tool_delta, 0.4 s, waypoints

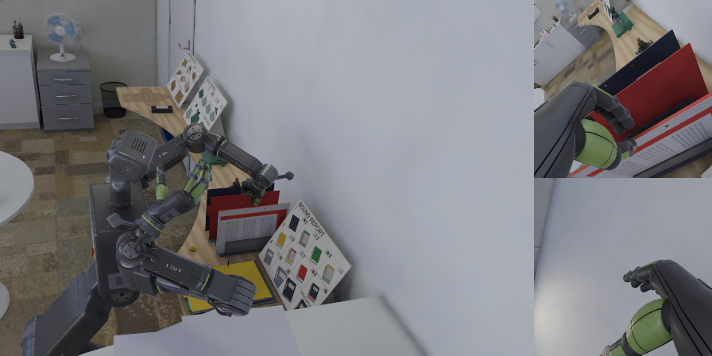R -143 606 1070, 4 -56 83, 90 -34 -27, 96, tips 15 -12 123, 21 106 124, 4 106 125, -13 107 122, -28 104 102. L 65 1069 1670, -2 100 7, 36 8 -93, 11, tips 15 -34 124, 24 -60 125, 7 -60 125, -9 -40 66, -22 -39 60. Base. Camera 2117, 5 50 87, 99 -10 0

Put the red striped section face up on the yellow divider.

R500500500500500500500 L508498520499501500499t500500500i500501500m500500500r500500500l500500500 B500500500
